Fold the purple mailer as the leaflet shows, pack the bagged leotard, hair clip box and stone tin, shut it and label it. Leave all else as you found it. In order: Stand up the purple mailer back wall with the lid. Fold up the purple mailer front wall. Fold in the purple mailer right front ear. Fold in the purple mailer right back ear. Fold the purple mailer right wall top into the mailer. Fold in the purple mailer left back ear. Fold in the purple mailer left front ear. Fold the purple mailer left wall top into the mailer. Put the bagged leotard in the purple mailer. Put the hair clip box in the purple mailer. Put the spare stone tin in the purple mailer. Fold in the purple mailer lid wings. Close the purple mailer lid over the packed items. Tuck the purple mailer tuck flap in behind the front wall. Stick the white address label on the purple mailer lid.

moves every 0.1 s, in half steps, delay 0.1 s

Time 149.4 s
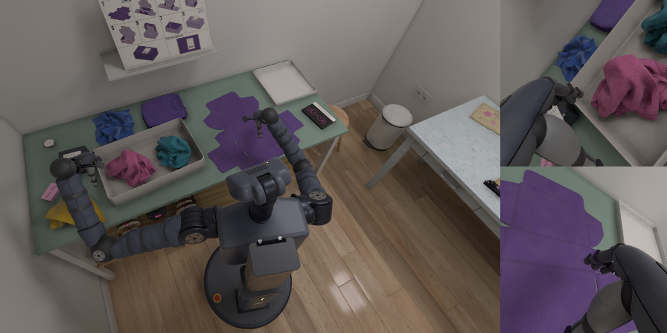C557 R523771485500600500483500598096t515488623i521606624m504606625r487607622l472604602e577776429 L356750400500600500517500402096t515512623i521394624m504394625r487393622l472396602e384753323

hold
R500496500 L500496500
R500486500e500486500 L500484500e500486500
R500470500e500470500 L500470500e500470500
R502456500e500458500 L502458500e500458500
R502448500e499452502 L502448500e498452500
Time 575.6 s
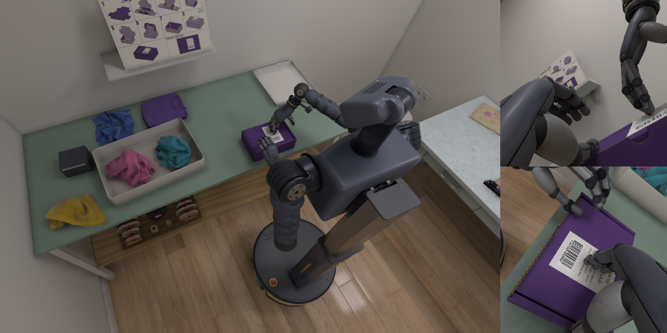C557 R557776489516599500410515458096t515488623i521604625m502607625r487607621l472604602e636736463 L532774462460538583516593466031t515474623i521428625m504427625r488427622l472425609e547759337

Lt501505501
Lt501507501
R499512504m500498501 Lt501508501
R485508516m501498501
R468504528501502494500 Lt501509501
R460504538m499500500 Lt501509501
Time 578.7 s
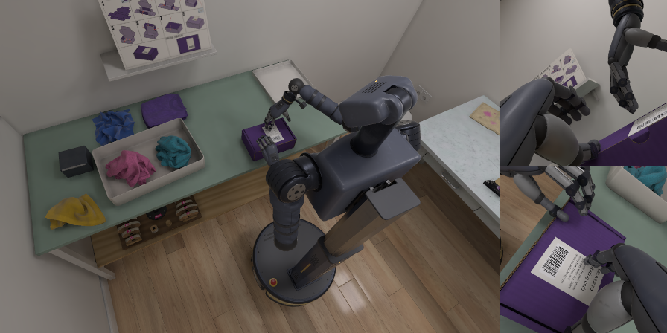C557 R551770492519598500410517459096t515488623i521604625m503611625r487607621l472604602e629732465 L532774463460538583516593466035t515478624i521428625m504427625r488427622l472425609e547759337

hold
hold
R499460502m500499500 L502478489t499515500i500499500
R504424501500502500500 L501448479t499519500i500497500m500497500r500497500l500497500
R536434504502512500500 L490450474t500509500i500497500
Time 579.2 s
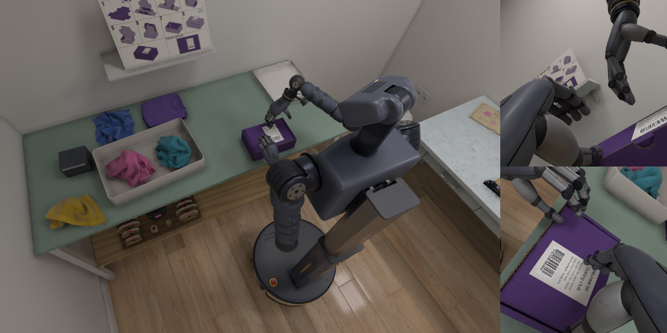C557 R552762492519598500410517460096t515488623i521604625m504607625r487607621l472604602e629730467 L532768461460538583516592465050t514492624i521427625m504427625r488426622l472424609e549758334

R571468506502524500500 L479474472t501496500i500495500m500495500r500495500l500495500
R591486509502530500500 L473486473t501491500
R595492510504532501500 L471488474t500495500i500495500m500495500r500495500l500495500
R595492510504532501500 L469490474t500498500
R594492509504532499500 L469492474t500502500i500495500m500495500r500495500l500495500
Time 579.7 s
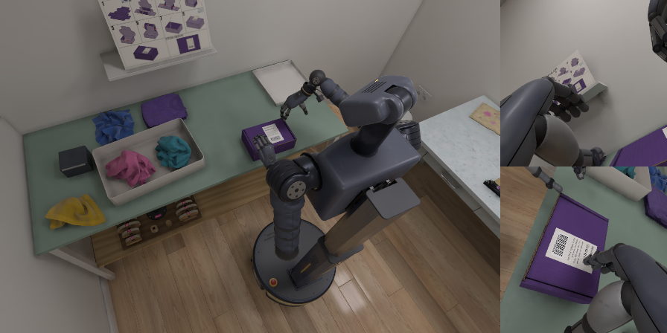C557 R574756495518598499403517486096t515488623i521604625m504607625r487607621l472604602e652733464 L525764454460538583516592465053t515488624i521420625m504420625r488419622l472417609e546755326

R594490509502532500500 L469490474e474492475
R594492509502532500500 L471490472t500503500i500497500m500497500r500496500l500497500
R595492510504532499500e582496464 L471490474t500504500i500497500m500497500r500497500l500497500
R588492508504530499500e574492464 L471490474t500504500i500497500m500497500r500497500
R555494506502518500500e544494477 L469490474t500505500i500496500m500496500r500496500l500497499
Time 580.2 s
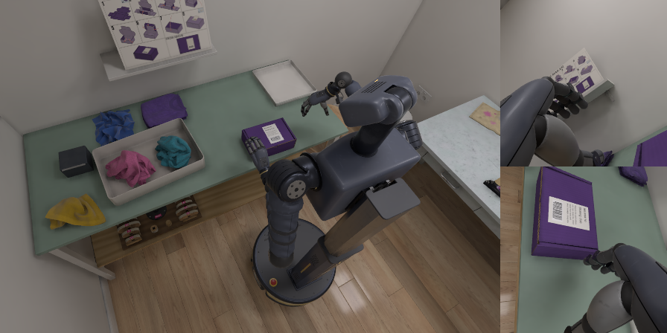C557 R600754497517598497403517516096t515488623i521604625m504607625r487607621l472604602e675732455 L517761447460538583516593466063t515492624i521415625m504414625r487414622l472411609e540753319

L469490474l501499500
R498502500500500498500 L467492475t500505500i500495500m500495500r500495500l500496499
L469492474l500497499
L471490474t500505500i500495500m500495500r500495500l500496498
L471490474
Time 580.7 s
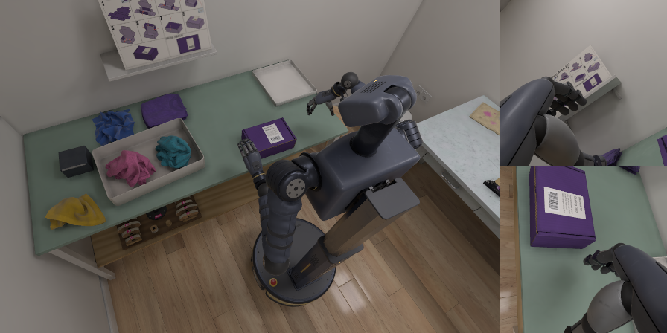C557 R602754497518598496403518518096t515488623i521604625m504607625r487607621l472604602e676732454 L508758440460538583516593466076t515498624i521408625m504408625r487407622l473408608e535749312

L471490474t500505500i500495500m500495500r500495500l500494498
L472490476
L482494486i500498500r500498500
hold
L500500500
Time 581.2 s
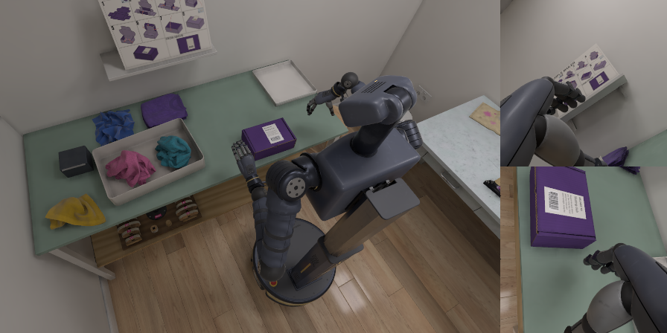C557 R602754497518598496403518518096t515488623i521604625m504607625r487607621l472604602e676732454 L503756435460538584516593466085t515504624i521403625m504403625r487403622l473404607e531746308

hold
hold
hold
hold
hold
hold
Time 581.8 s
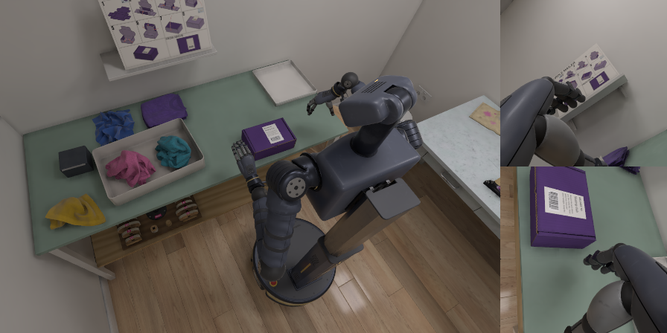C557 R602754497518598496403518518096t515488623i521604625m504607625r487607621l472604602e676732454 L503756435460538583516593466085t515504624i521403625m504403625r487403622l473404607e531746308

hold
hold
hold
hold
hold
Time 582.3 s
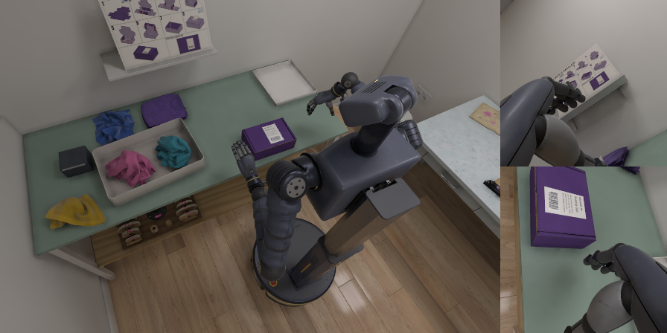C557 R602754497518598496403518518096t515488623i521604625m504607625r487607621l472604602e676732454 L503756435460538583516593466085t515504624i521403625m504403625r487403622l473404607e531746308

hold
hold
hold
hold
hold
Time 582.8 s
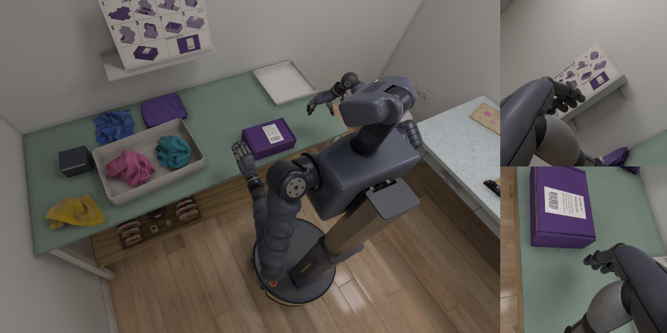C557 R602754497518598496403518518096t515488623i521604625m504607625r487607621l472604602e676732454 L503756435460538583516593466085t515504624i521403625m504403625r487403622l473404607e531746308

done
